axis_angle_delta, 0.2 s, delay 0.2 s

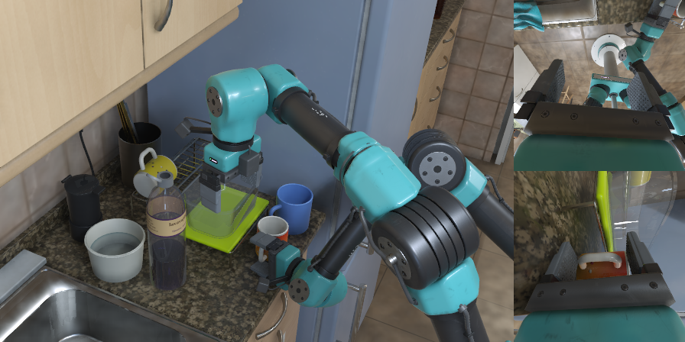R 680 45 50, 100 -1 -8, 8 1 100, 73. L 592 258 392, 0 0 -100, 0 -100 0, 94. Camera -30 987 1103, 50 -65 -57, -77 -64 5

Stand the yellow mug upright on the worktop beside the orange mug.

right position: -3.3 1.2 0.3
left position: 1.8 -1.0 -0.7; rotation: 0.48 -0.22 -0.85 15.4; gripper: 8.3
